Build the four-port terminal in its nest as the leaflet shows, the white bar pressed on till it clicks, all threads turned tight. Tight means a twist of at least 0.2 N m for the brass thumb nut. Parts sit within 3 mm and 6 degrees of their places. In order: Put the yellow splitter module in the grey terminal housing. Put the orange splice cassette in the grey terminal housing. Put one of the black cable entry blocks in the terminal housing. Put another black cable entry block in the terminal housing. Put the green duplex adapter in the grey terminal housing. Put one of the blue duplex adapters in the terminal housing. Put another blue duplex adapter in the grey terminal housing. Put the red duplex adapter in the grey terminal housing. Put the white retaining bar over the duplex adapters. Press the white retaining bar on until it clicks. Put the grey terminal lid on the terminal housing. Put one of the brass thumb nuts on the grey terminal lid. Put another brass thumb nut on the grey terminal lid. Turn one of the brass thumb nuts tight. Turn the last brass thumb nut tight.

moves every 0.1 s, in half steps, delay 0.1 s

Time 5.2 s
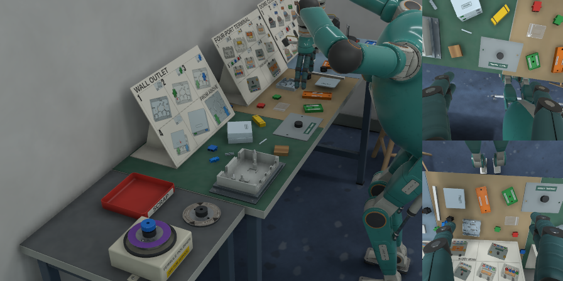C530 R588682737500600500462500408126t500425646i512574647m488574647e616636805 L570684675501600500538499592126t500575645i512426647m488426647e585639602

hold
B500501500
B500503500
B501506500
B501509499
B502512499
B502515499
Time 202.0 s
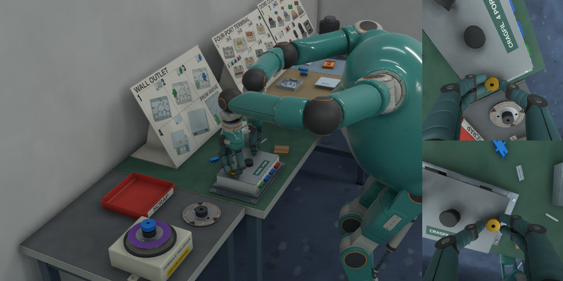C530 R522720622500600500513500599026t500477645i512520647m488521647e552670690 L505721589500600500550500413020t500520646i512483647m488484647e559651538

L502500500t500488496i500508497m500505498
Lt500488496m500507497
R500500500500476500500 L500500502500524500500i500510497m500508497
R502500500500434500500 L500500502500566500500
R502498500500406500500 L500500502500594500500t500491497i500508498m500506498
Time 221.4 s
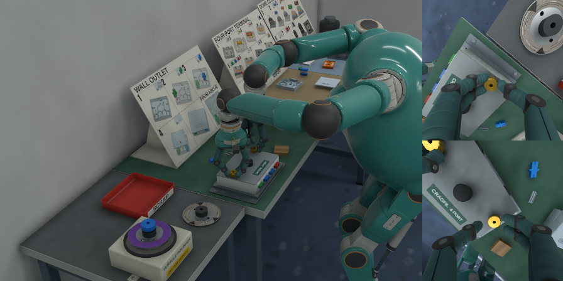C530 R523713622499600500450500587035t500474646i512525646m488526646e553666690 L504721589501600500400501508014t500516645i512485646m488483646e558653538

R519442540500484500500 L501500504500606500500t500469482i500525488m500527488
R529446557500480500500e485462569 L502500504500606500500t500467480i500526487m500528487e502496500
R532452562500480498500e487454574 L502500502500604500500
R529458557502482498500e494454565 L502500502500604500500
R524466547502486498500e499464553 L504500499500604500500
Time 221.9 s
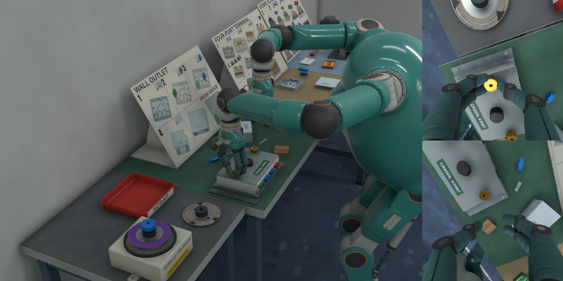C530 R530699636498600499436499577035t500474646i512525646m488526646e549656707 L504722590500600500452500588014t500515645i512485646m488483646e558654538

R521472538500488498500e501468542 L504500499500604500500
R513482525500492498500e501480526 L502500500500604500500
Re501492508 L502500500500606500500
L502500498500606500500
L500500498500604500500
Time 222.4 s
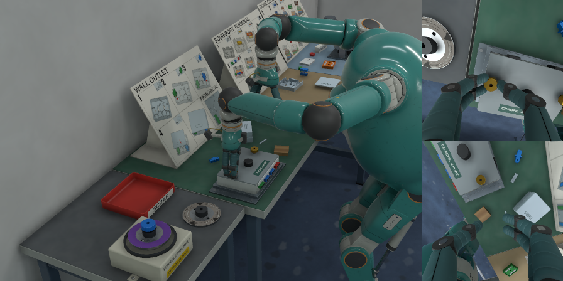C530 R533695642499600499432500573035t500474646i512525646m488526646e550652713 L505722589500600500547500588014t500515645i512485646m488483646e558654538

L500500498500604500500
L500500498500602500500
L500500498500582500500
L500500498500554500500
L498500498500540500500
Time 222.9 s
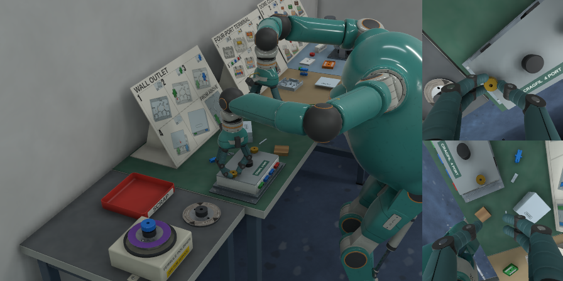C530 R533695642499600499432500573035t500474646i512525646m488526646e550652713 L505722589500600500595500531014t500515645i512485646m488483646e558655537

L498500498500538498500
L498500498500530498500
L498500500500518500500
L498500500500514500500
L498500502500512500500
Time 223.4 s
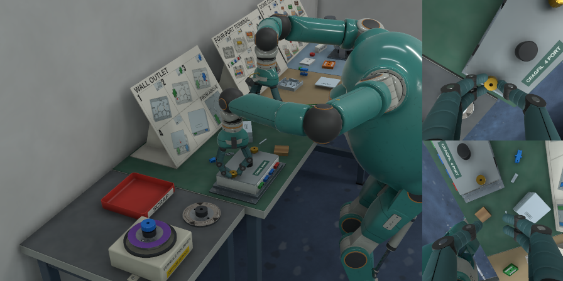C530 R533695642499600499432500573035t500474646i512525646m488526646e550652713 L505722589500600500600500505014t500515645i512484646m488484646e558655537

L498500502500512500500
L498500502500514500500
L498500502500514500500e498492502
L498500502500512500500
L499498504502512500500i500528486m500525487
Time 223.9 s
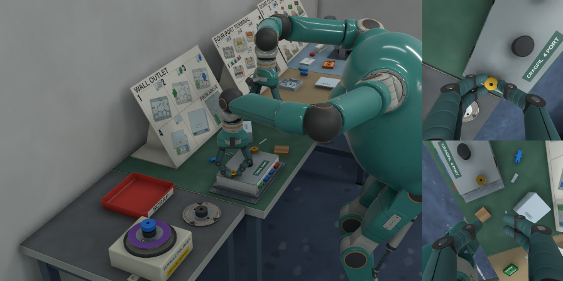C530 R533695642499600499432500573035t500474646i512525646m488526646e550652713 L505722588500600499600500493014t500515645i512484646m488485646e559655537

L499500504502514500500
L498500502500514500500
L499498504500514500500
L499500504500512500500
L499500504500512500500
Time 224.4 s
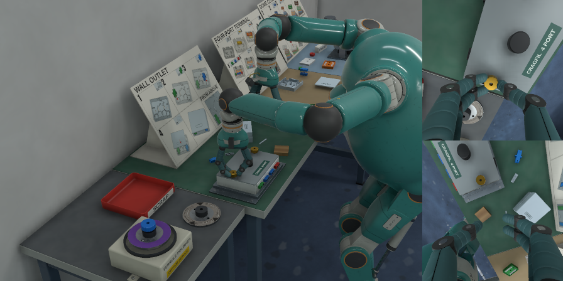C530 R533695642499600499432500573035t500474646i512525646m488526646e550652713 L505722588500600500598500481014t500515645i512483646m488486646e559654537

L500500500500496500500
hold
L500500500500498500500
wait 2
Lt500481491i500517494m500514495
Lt500498500i500502500m500501500
Lt500501500i500499500m500499500
Lt500502500i500498500m500498500
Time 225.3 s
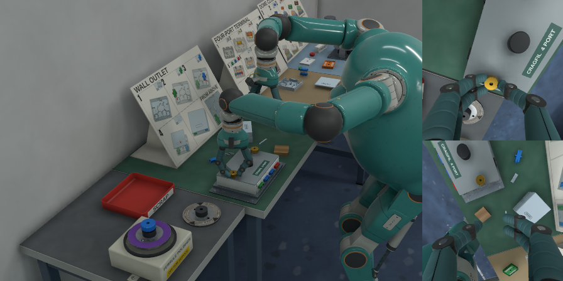C530 R533695642499600499432500573035t500474646i512525646m488526646e550652713 L505721588500600500599500483016t500517645i512482647m488484646e559654537

Lt500503499i500497499m500497499
Lt500507500i500493500m500493500
Lt500509500i500492500m500491500
Li500494500
Lt500504500i500498500
Lm500499500
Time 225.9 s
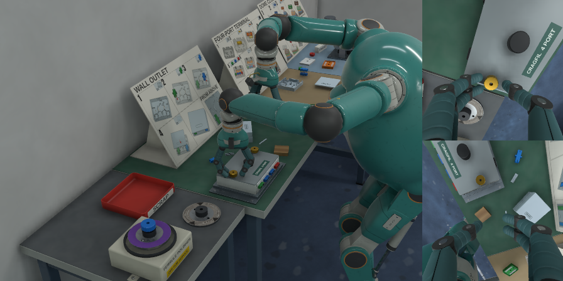C530 R533695642499600499432500573035t500474646i512525646m488526646e550652713 L505722588500600500598500482035t500527645i512474647m488475646e559654537

L500490500
L500472502
L498456496500498500500
L492444485500492500500
L484440468500484500500
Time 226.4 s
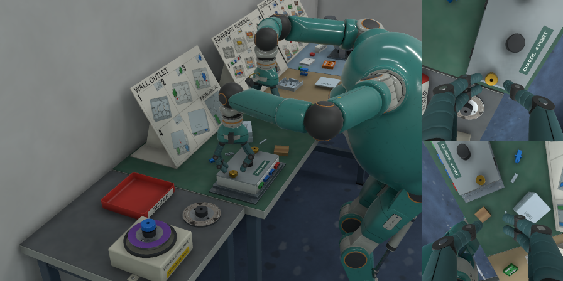C530 R533695642499600499432500573035t500474646i512525646m488526646e550652713 L505716588500600500599500483036t500527645i512474646m488474646e559653537

L475444449500480500500
L470450441500480500500
L468456442500482500500
L473462449500484500500
L479468458500486500500
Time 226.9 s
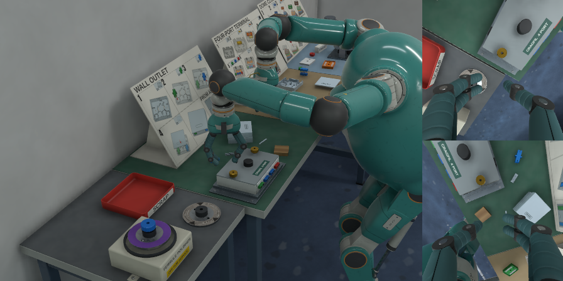C530 R533695642499600499432500573035t500474646i512525646m488526646e550652713 L498702575500600500600500500036t500527645i512474646m488474646e562650536

L484478472500490500500
L492490487
hold
hold
hold
hold
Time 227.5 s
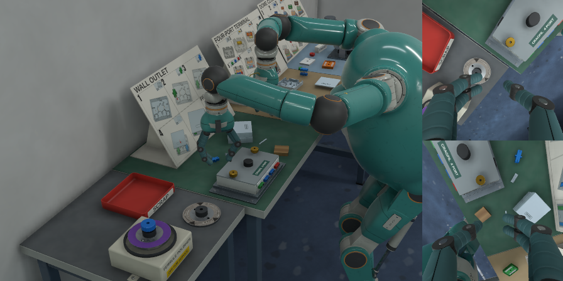C530 R533695642499600499432500573035t500474646i512525646m488526646e550652713 L494697569500600500600500507036t500527645i512474646m488474646e561649536

hold
L498502500
hold
hold
hold
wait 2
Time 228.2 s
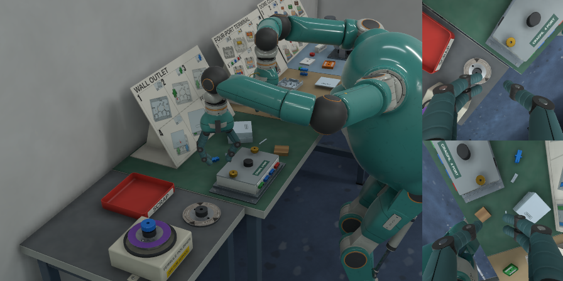C530 R533695642499600499432500573035t500474646i512525646m488526646e550652713 L494697569500600500600500507036t500527645i512474646m488474646e561649536

hold
hold
hold
hold
hold
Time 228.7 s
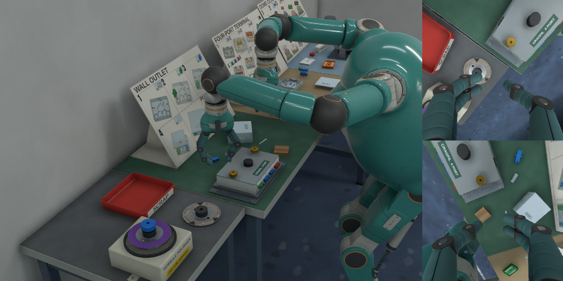C530 R533695642499600499432500573035t500474646i512525646m488526646e550652713 L494697569500600500600500507036t500527645i512474646m488474646e561649536

done
